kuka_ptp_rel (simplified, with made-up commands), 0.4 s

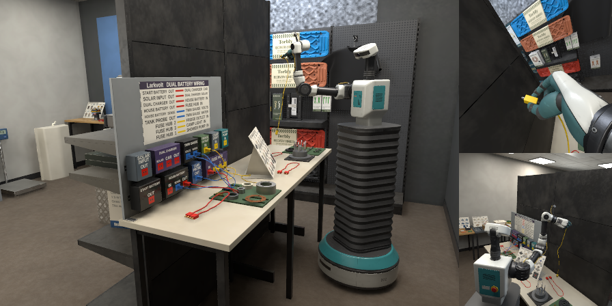R joints 89 15 86 -68 -106 77, 382 -495 1611, 64 -65 -42, -70 -72 5, 5, tips 17 32 124, 16 58 126, 7 45 63, -10 43 56, -22 42 51. Torso joints 456. Base. Camera 1567 1934 1453, -28 -94 -21, -96 29 -2

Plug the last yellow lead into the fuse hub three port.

PTP_REL {A1 4.76, A2 -5.88, A3 1.37, A4 -6.81, A5 -0.19, A6 -8.08}
GRIP(0.0)
SET_thumb({thumb_x 0.8, thumb_y 1.9, thumb_z -0.7})
SET_index({index_x 0.9, index_y -1.5, index_z -0.1})
